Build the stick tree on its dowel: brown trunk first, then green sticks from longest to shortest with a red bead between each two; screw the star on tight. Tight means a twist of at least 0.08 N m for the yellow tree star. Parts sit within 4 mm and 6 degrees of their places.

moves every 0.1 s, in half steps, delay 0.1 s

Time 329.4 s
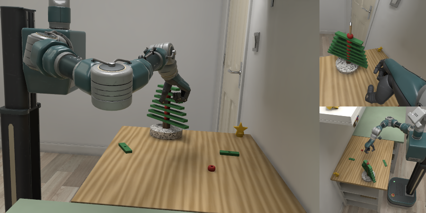C512 R514560539484596523581500559022t517521607i517573608m507544574r490541566l479539559e473530437

R495498481 B501510500
R495500481 B501511501
R495500479 B501512500
R495500479 B501513500
R496500475 B501513500
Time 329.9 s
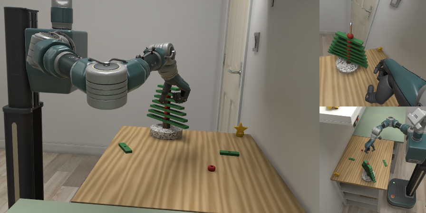C512 R514560540484596523581500559022t517521607i517573608m507544574r490541566l479539559e470529439

R494498475 B501514501
R494498473 B501514501
R494500471 B501515500
R494500471 B501516500
R492500471 B501517500
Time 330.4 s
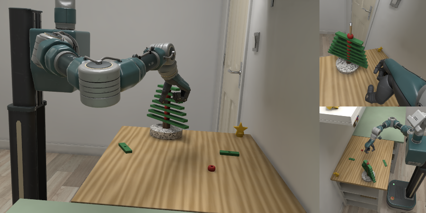C512 R514560539484596523581500559022t517521607i517573608m507544574r490541566l479539559e465529441

R492498471e471490480 B501517500
R494500469e471486480 B502517500
R495498467e469490479 B502517500
R493500467 B502518500
R493498467 B501518500
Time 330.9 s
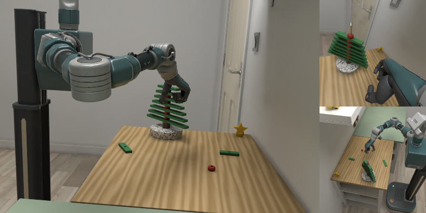C512 R514560539484596522581500559022t517521607i517573608m507544574r490541566l479539559e459527444

R493500467 B501518500
R493498467 B501518501
R493500465 B501519501
R493500465 B501519500
R493500465 B502519500
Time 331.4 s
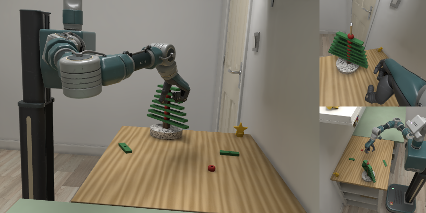C512 R514559539484596522581500559022t517521607i517573608m507544574r490541566l479539559e452526449

R493498465 B502519500
R493498465 B502519500
R493500467 B501519500
R493500467 B501518500
R493500467 B501518501
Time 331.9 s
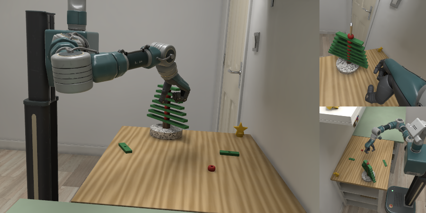C512 R514559539484596522581499559022t517521607i517573608m507544574r490541566l479539559e445524455

R493498465 B502518500
R493498467 B502518500
R494498469 B502518500
R494500469 B501517501
R494500469 B501517500
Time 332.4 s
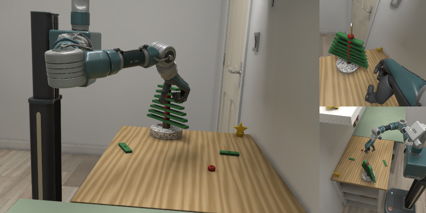C512 R514560540484596522581500559022t517521607i517573608m507544574r490541566l479539559e439523462

R494498471 B501516500
R492498471 B501516500
R494500473 B501515501
R494500473 B501515500
R496498475 B501514500
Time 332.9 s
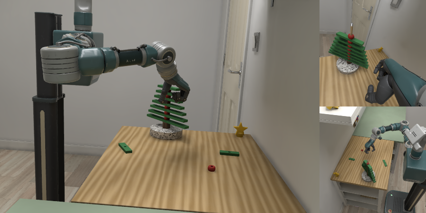C512 R514560540484596522580500559022t517521607i517573608m507544574r490541566l479539559e434521468

R495498477 B501513500
R495498479 B501512500
R493500479 B501512500
R495500479 B501512500
R497498481 B501511501
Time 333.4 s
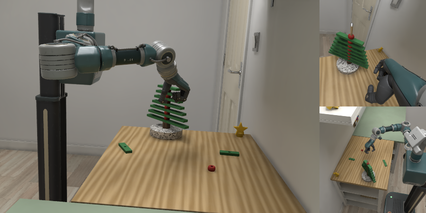C512 R514560540484596522580500559022t517521607i517573608m507544574r490541566l479539559e431519474

R496498483 B501509500
R496498485 B501508500
R496500487 B501508500
R495498489 B500507500
R497498492 B500506500
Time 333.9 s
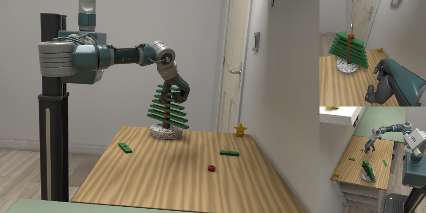C512 R514560540484596522580500559022t517521607i517573608m507544574r490541566l479539559e429518479

R497498492 B500505500
R497500493 B501505500
R499500496
B500502500
R498498500
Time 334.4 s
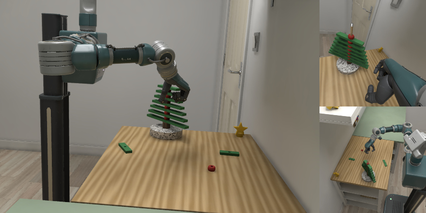C512 R514560540484596522581500559022t517521607i517573608m507544574r490541566l479539559e428518481

hold
R496498501500498500500
R498500502
hold
hold
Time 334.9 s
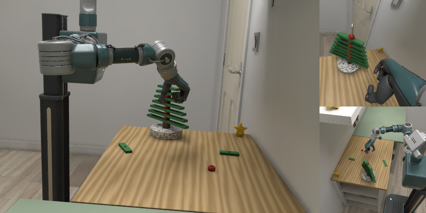C512 R514560540484596522580500560022t517521607i517573608m507544574r490541566l479539559e428518481

hold
R480508499500502500500
R458520496500506500500
R430538492500510500500
R414552492500512500500
R407566489500512500500
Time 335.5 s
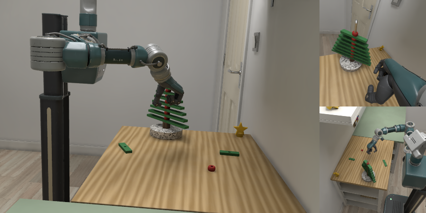C512 R507564539485596523582500557022t517521607i517573608m507544574r490541566l479539559e419514481

R409574489500514500500
R413582489500514500500
R416584492500514500500
R423584491500514500500
R432580492500512500500
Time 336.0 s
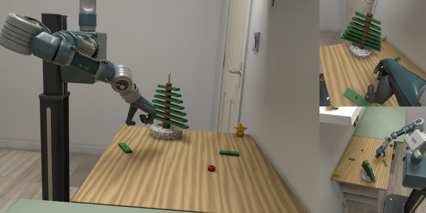C512 R485583535487596524588500547022t517521607i517573608m507544574r490541566l479539559e400502485

R450564495500508500500
R468542497500506500500
R484520500
R494508501
hold
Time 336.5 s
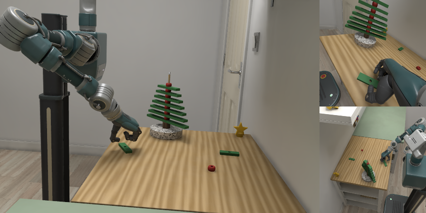C512 R473597533489596526591499541022t517521607i517573608m507544574r490541566l479539559e397500487

hold
R499500504
R499500504
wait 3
R503498505
hold
hold
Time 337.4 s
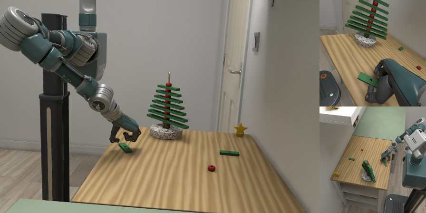C512 R473597533489596525591499541022t517521607i517573608m507544574r490541566l479539559e397500487

hold
R505510505
R509522507498500500500
R507530507
R503530505
R502522502
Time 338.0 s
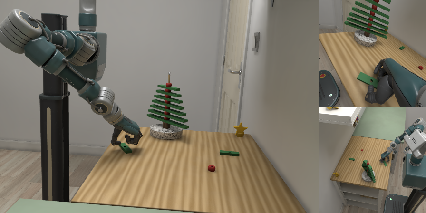C512 R474601534489596525591500541022t517521607i517573608m507544574r490541566l479539559e401502485

R500516502t500503500i500497500
R499508504t500505500i500495500
R499506504i500495500
Ri501495500
Ri501495500
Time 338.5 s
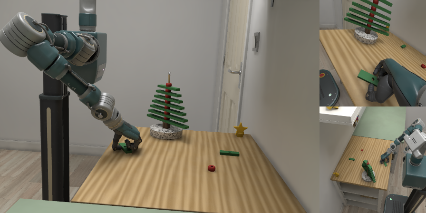C512 R474604534489596525591500541016t517525606i517568608m507544574r490541566l479539559e403504484

Rt500502500i500495500
Rt500503500i500495500
Rt500504500i500495500
Rt500501500i500499499
Rt500503499i501497498m500500498r500500499l500500499
Rt500505498i501495497m500500497r500500497l500500497
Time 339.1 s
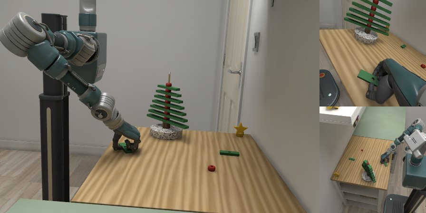C512 R475604534489596525591500541011t517527607i518562608m507544574r490541566l479539559e403504484

Rt500504498m500500497l501500497
R501488506t500505498i501493497m500500497r500500497
R501470506t500504498m500500497r500500497l501501498
R508444513t500503499i501494498m500500497l500500498
R519424521500498500500t500501499i501495498m500500497r500500497l500500498e474484510
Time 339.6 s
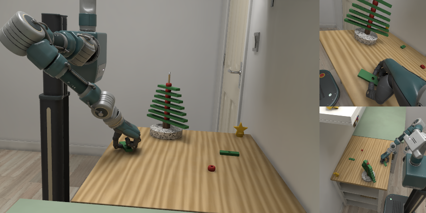C512 R475602534489596525591500541010t518529607i518563608m507544570r490540562l479539556e402502485

R529410535500494502500t499500499i501496498m500500497r500501498l500501498e481492505
R542406544500490500500i501495498m500500499l500501499
R549406552500490500500t499501499
R551406554500490500500l500500501
R551404554500490500500m500500501r499500501
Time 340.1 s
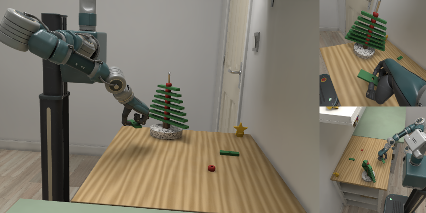C512 R482581542488596524589500546010t517528606i518563608m507544566r490541559l479540554e400501485

R551406552500488500500
R551406552500488500500
R551406554500490500500
R553408556500490500500
R556410559500488500500
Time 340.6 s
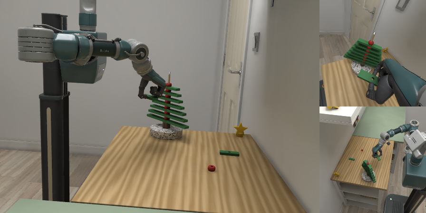C512 R495557555486596523584500554010t517528607i518563608m507544567r490541560l478540554e416511481

R560416561500488500500
R561420565500488500500e642530527
R563432568500490500500e636516538
R565444568500490500500
R556464561500492500500
